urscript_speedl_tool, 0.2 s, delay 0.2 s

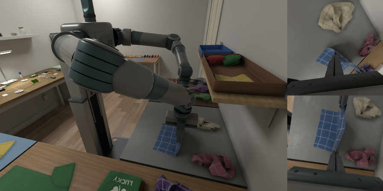R 147 507 494, 4 99 15, 96 1 -28, 2. L 206 504 700, -10 94 -33, 50 -24 -83, 2. Camera 1377, -2 46 89, 100 5 0

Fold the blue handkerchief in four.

speedl(in_tool([-0.002, 0.000, -0.001, 0.00, 0.00, 0.00]), a=5) # right
rq_move(249) # right
speedl(in_tool([0.000, 0.000, 0.000, 0.00, 0.00, 0.00]), a=5) # left
rq_move(254) # left
